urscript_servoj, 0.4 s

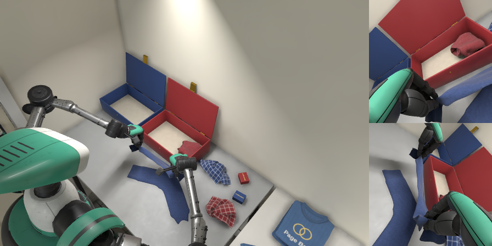R joints 74 55 -66 111 84 -61 -10, 490 -110 142, 0 0 -100, 49 87 0, 0, tips 15 40 126, 23 52 126, 4 52 126, -13 47 122, -28 49 109. L joints 113 51 -111 124 55 -74 90, 489 137 142, 0 1 -100, -99 -15 0, 0, tips 16 -37 125, 22 -51 126, 4 -49 127, -12 -47 122, -28 -48 109. Torso joints 230. Base. Camera 0 -621 1205, 50 47 -73, 67 -74 -1
servoj([1.2862, 0.9665, -1.1602, 1.9317, 1.4734, -1.0673, -0.1735]) # right
rq_move(255) # right
set_thumb([0.015, 0.040, 0.126]) # right
set_index([0.023, 0.052, 0.126]) # right
set_middle([0.004, 0.052, 0.126]) # right
set_ring([-0.013, 0.047, 0.122]) # right
set_little([-0.028, 0.049, 0.109]) # right
servoj([1.9678, 0.8822, -1.9330, 2.1618, 0.9529, -1.2934, 1.5647]) # left
rq_move(255) # left
set_thumb([0.016, -0.037, 0.125]) # left
set_index([0.022, -0.051, 0.126]) # left
set_middle([0.004, -0.049, 0.127]) # left
set_ring([-0.012, -0.047, 0.122]) # left
set_little([-0.028, -0.048, 0.109]) # left
set_torso([0.230])
set_base([0.000, 0.000, 0.0000])

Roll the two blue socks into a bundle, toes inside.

servoj([1.2680, 1.0132, -1.1377, 1.8887, 1.5278, -1.0617, -0.2659]) # right
rq_move(254) # right
set_thumb([0.018, 0.070, 0.114]) # right
set_index([0.019, 0.034, 0.119]) # right
set_middle([0.005, 0.043, 0.122]) # right
servoj([1.9629, 0.7633, -1.9338, 2.0884, 0.9651, -1.2936, 1.6156]) # left
set_thumb([0.017, -0.059, 0.118]) # left
set_index([0.020, -0.038, 0.121]) # left
set_middle([0.005, -0.042, 0.123]) # left
set_torso([0.228])
set_base([0.000, 0.000, 0.0001])
